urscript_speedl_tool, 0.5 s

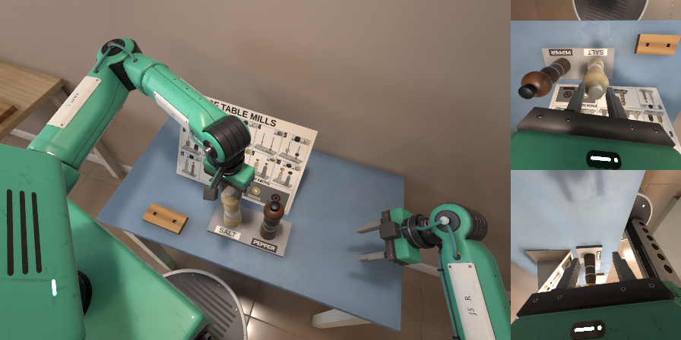R 292 624 193, -50 86 7, -15 0 -99, 60. L -39 596 318, 0 100 -1, -87 0 49, 38. Base. Camera 806, 4 84 54, 100 -4 0

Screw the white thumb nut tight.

speedl(in_tool([0.000, 0.000, 0.000, 0.00, 0.00, 0.00]), a=5) # right
rq_move(117) # right
speedl(in_tool([0.001, 0.000, 0.000, 0.00, 0.00, -1.96]), a=5) # left
rq_move(167) # left
set_base([0.000, 0.000, 0.000])
